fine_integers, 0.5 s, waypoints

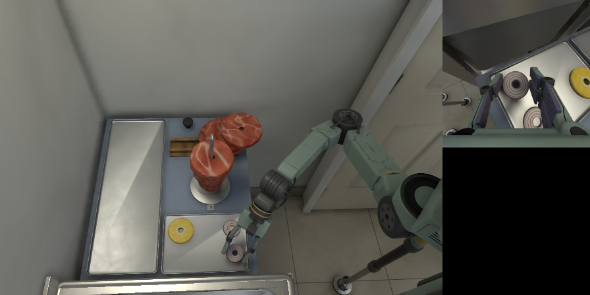R 522 305 49, -6 67 -74, 96 23 13, 52. Base. Camera 388 591 1089, 33 -43 -84, -75 -66 4
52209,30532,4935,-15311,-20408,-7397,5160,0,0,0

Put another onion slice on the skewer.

58596,30239,20983,-20103,-18406,-9647,5012,-14,-16,2
